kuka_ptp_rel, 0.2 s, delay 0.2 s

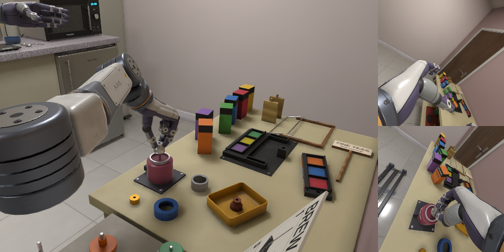R joints 114 76 -112 111 67 -66 55, 547 -403 113, 0 0 -100, 97 -25 0, 10, tips 15 34 124, 24 59 125, 6 58 125, -10 43 56, -22 42 51. L joints 57 16 -15 116 42 -75 91, 587 49 386, 28 -94 -17, -96 -27 -6, 96, tips 15 12 123, 21 -106 124, 4 -106 125, -13 -107 122, -28 -104 102. Torso joints 591. Camera 30 -847 471, 75 51 -42, 57 -82 2

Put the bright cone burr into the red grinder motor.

R: PTP_REL {A1 -0.90, A2 0.03, A3 -0.66, A4 0.15, A5 -1.11, A6 1.14, A7 0.83}
R: GRIP(0.0)
